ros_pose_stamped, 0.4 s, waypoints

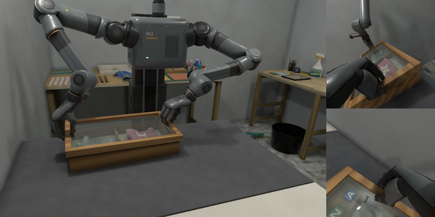R 354 -460 96, 7 16 -98, 2 -99 -16, 16, tips 16 32 124, 25 64 125, 6 65 124, -14 64 121. L 329 -32 100, -12 -17 -98, -2 99 -17, 15, tips 17 -30 123, 25 -62 125, 6 -62 125, -14 -63 121. Base. Camera 1271 -412 541, -88 33 -36, 34 94 4
right_pose: {position: {x: 0.3543, y: -0.4596, z: 0.0962}, orientation: {x: -0.996, y: -0.007, z: -0.036, w: 0.080}}
right_gripper: {position: 0.0157}
right_thumb: {thumb_x: 0.0157, thumb_y: 0.0322, thumb_z: 0.1244}
right_index: {index_x: 0.0250, index_y: 0.0640, index_z: 0.1247}
right_middle: {middle_x: 0.0056, middle_y: 0.0648, middle_z: 0.1241}
right_ring: {ring_x: -0.0141, ring_y: 0.0643, ring_z: 0.1213}
left_pose: {position: {x: 0.3293, y: -0.0324, z: 0.0998}, orientation: {x: 0.006, y: -0.994, z: 0.085, w: 0.061}}
left_gripper: {position: 0.0153}
left_thumb: {thumb_x: 0.0173, thumb_y: -0.0304, thumb_z: 0.1234}
left_index: {index_x: 0.0249, index_y: -0.0619, index_z: 0.1249}
left_middle: {middle_x: 0.0056, middle_y: -0.0624, middle_z: 0.1252}
left_ring: {ring_x: -0.0140, ring_y: -0.0627, ring_z: 0.1212}
base: {forward: 0.0000, left: 0.0000, turn_left: 0.000}

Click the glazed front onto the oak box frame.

right_pose: {position: {x: 0.3541, y: -0.4603, z: 0.0945}, orientation: {x: -0.996, y: -0.008, z: -0.041, w: 0.080}}
right_gripper: {position: 0.0011}
right_thumb: {thumb_x: 0.0215, thumb_y: 0.0632, thumb_z: 0.1122}
right_index: {index_x: 0.0241, index_y: 0.0481, index_z: 0.1191}
right_middle: {middle_x: 0.0056, middle_y: 0.0581, middle_z: 0.1214}
right_ring: {ring_x: -0.0142, ring_y: 0.0593, ring_z: 0.1195}
left_pose: {position: {x: 0.3304, y: -0.0321, z: 0.0975}, orientation: {x: 0.006, y: -0.995, z: 0.082, w: 0.056}}
left_gripper: {position: 0.0007}
left_thumb: {thumb_x: 0.0218, thumb_y: -0.0565, thumb_z: 0.1134}
left_index: {index_x: 0.0239, index_y: -0.0455, index_z: 0.1189}
left_middle: {middle_x: 0.0056, middle_y: -0.0540, middle_z: 0.1209}
left_ring: {ring_x: -0.0140, ring_y: -0.0570, ring_z: 0.1193}
